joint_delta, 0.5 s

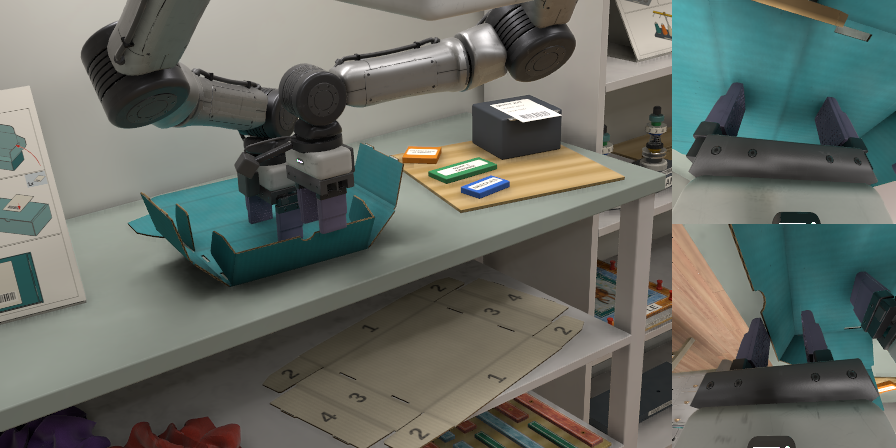R joints 36 16 -83 98 40 -89 -7, 331 5 71, -3 -1 -100, 100 -6 -3, 41. L joints 48 8 -89 64 52 -69 -30, 475 2 15, 0 0 -100, -100 6 0, 86. Torso joints 567. Base. Camera -766 697 603, 77 -50 -39, -56 -83 -5

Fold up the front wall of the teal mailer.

R431500385538194521637499 L494498496492488513505501 T499 B500500500
